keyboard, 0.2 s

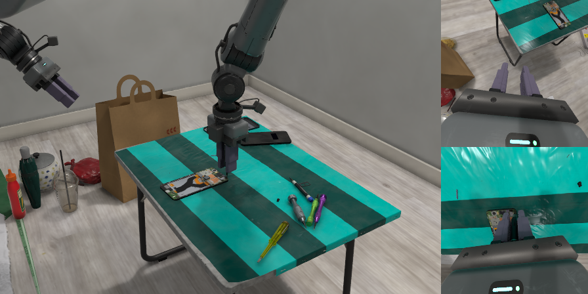R 18 590 1020, 0 100 0, 66 0 -76, 18. L -402 500 1214, 69 72 -5, -7 0 -100, 29. Base. Camera 637, 0 47 88, 100 0 0

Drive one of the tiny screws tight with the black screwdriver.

R> q25
